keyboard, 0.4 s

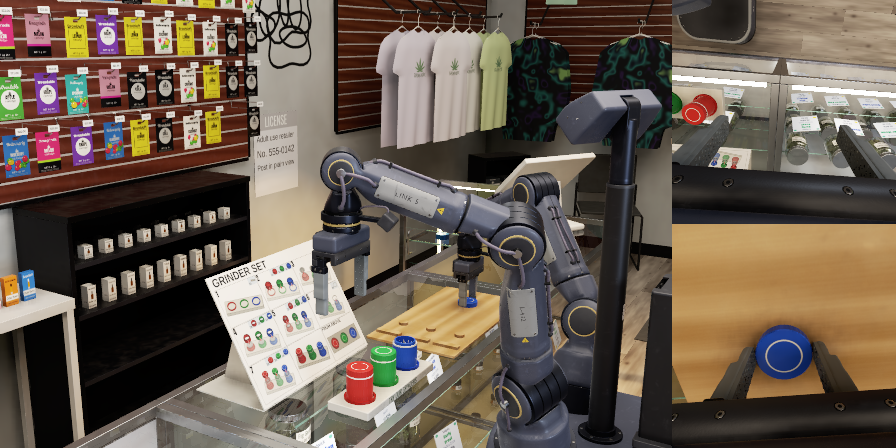R 379 722 2097, 0 100 0, -55 0 -84, 58. L 9 424 1240, 0 100 0, -55 0 -83, 110. Base. Camera 748, 0 23 97, 100 0 0

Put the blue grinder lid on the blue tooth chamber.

R> a2 r5 s5 x13
